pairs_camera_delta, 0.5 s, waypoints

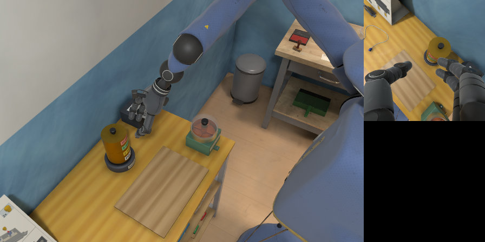R -161 12 1140, -49 64 59, -21 -75 63, 60, tips 0 -42 176, 15 41 178, -15 40 178. Camera 1999, 0 -65 -76

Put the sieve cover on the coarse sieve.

done
